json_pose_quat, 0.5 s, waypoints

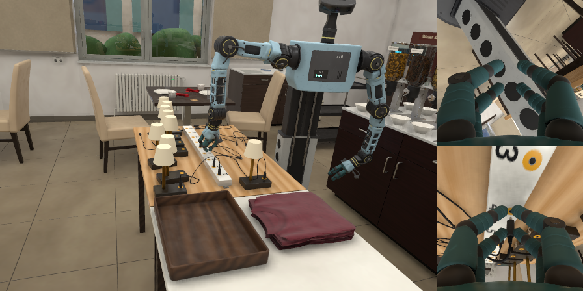R 50 -558 874, -36 -14 -92, 43 -90 -3, 4, tips 18 -10 131, 19 10 131, -19 12 132, -19 -11 132. L -27 223 667, -10 -77 -63, 66 -53 53, 17, tips 19 17 131, 19 -17 131, -19 -16 131, -19 17 131. Base. Camera 1550 -751 1465, -92 16 -36, 14 99 7
{"right": {"position": [0.050, -0.558, 0.874], "rotation": [0.027, 0.956, 0.218, -0.193], "gripper": 0.004, "thumb": [0.018, -0.010, 0.131], "index": [0.019, 0.010, 0.131], "middle": [-0.019, 0.012, 0.132], "ring": [-0.019, -0.011, 0.132]}, "left": {"position": [-0.027, 0.223, 0.667], "rotation": [0.381, 0.852, 0.303, -0.194], "gripper": 0.017, "thumb": [0.019, 0.017, 0.131], "index": [0.019, -0.017, 0.131], "middle": [-0.019, -0.016, 0.131], "ring": [-0.019, 0.017, 0.131]}, "base": [0.000, 0.000, 0.000]}

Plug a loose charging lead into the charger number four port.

{"right": {"position": [0.052, -0.556, 0.860], "rotation": [0.028, 0.956, 0.218, -0.192], "middle": [-0.019, -0.010, 0.121], "ring": [-0.019, 0.010, 0.121]}, "left": {"position": [-0.026, 0.223, 0.667], "rotation": [0.381, 0.850, 0.304, -0.200], "gripper": 0.018, "thumb": [0.019, 0.016, 0.131], "middle": [-0.019, -0.017, 0.131]}}
